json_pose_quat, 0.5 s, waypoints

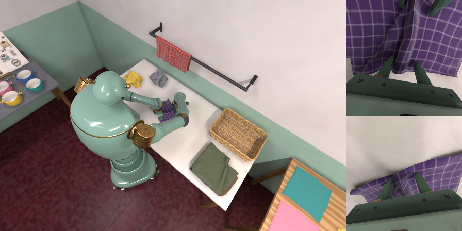R 510 -110 15, -14 8 -99, -51 -86 0, 54. L 400 -44 15, 14 -9 -99, -51 -86 0, 53. Base. Camera -155 -552 1288, 43 29 -86, 64 -77 6
{"right": {"position": [0.510, -0.110, 0.015], "rotation": [0.021, -0.961, 0.264, 0.076], "gripper": 0.054}, "left": {"position": [0.400, -0.044, 0.015], "rotation": [0.023, 0.961, -0.265, 0.082], "gripper": 0.053}, "base": [0.000, 0.000, 0.000]}

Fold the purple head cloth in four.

{"right": {"position": [0.510, -0.110, 0.011], "rotation": [0.025, -0.962, 0.262, 0.078], "gripper": 0.048}, "left": {"position": [0.400, -0.044, 0.011], "rotation": [0.019, 0.960, -0.267, 0.081], "gripper": 0.047}}
